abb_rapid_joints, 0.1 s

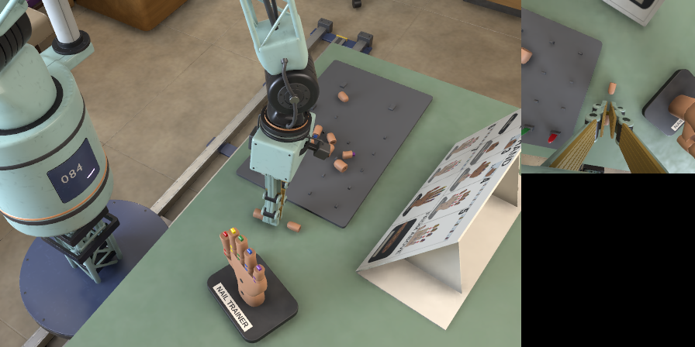R joints -16 41 126 -21 19 26, 599 124 28, -5 -14 -99, 19 -97 13, 7. Torso joints 121. Base. Camera 972 -414 968, -37 51 -78, 84 55 -5
MoveAbsJ [-16.2,40.9,126.0,-21.1,19.3,25.7], vmax, fine, tool0;
g_MoveTo 6.6;
Set_torso [120.8];
Set_base [0.0,0.0,0.0];

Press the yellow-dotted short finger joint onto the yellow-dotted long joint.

MoveAbsJ [-16.2,40.5,126.0,-20.8,19.6,25.3], vmax, fine, tool0;
g_MoveTo 0.0;
Set_base [0.0,0.2,0.0];
